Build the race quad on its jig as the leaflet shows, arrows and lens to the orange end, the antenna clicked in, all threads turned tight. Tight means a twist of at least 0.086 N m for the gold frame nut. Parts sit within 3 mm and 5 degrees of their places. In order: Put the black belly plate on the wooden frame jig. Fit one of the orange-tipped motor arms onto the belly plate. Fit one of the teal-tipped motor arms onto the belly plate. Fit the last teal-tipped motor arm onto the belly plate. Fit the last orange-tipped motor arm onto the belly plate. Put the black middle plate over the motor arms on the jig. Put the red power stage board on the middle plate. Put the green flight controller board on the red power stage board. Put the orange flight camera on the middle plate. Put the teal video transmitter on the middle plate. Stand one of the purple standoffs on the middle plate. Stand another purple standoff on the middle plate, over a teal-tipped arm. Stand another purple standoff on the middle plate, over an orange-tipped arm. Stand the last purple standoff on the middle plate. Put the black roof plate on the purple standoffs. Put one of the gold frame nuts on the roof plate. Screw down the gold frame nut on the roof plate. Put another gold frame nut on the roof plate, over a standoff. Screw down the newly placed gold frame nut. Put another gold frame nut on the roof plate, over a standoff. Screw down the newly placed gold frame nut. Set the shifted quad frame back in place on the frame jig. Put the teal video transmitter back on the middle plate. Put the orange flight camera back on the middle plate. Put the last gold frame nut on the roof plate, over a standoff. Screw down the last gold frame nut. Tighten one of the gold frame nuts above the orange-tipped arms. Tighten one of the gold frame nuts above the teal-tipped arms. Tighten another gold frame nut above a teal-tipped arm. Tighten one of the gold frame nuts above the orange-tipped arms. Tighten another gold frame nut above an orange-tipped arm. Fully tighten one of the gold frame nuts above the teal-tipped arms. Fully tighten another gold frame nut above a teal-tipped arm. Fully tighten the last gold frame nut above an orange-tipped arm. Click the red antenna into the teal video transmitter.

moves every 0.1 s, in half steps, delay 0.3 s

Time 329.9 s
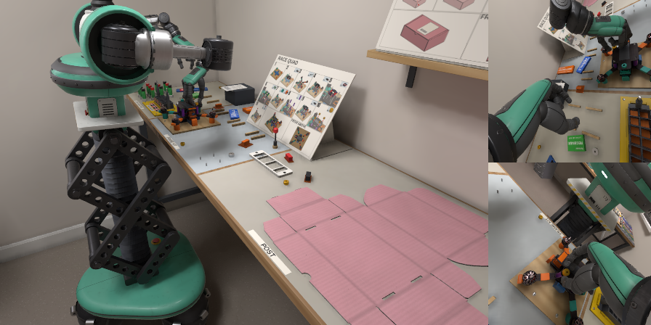C527 R450596576500600500428500431017t515530625i524563626m506562626r490541566l478539560e481539516 L433574642500600500407500538021t515478625i515428625m506457574r490460566l478461560e331528632

R501500498500504500500t501509497i499497498m500497498r500500497l501500498
R501500498500522500500t501508498i499498499m500497499l501501497
R500498500500544500500t500506499i499497499r500500497
R501498498500572500500t501505499i500496499m500498500r500500497l500500498e534508445
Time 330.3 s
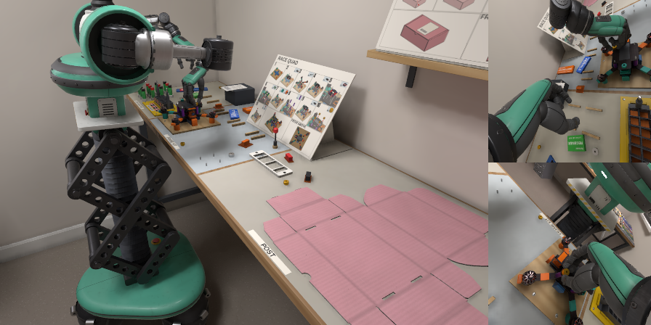C527 R450596576500600500428500431010t515533625i524559626m506558625r490541566l478539559e481539516 L433574642500600500407500538021t515478625i515428625m506457574r490460566l478461560e331528632

R501500498502594501500t501507498i500495499r500500497l500500498
R501500498502604501500m500498500r500500497l500500498e542508409
R501498498502606501500t503509498m500497499r500500497l501501498
R501498498502606501500t503509497i498495498l501501498e531492408
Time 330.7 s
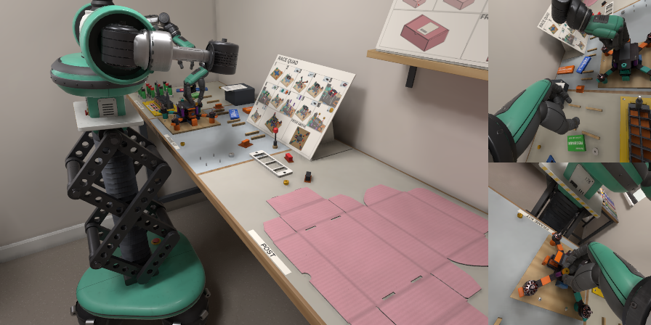C527 R451596576501600500406500465008t514535624i524559625m506556624r490540562l479540556e485540510 L433574642500600500407500538021t515478625i515428625m506457574r490460566l478461560e331528632

R501500498502606501500t503510497i498494498m500497498r500501498l500501498
R500500500502600501500r500501498
R500498500502592501500t503509497l500501498
R500498500502588501500
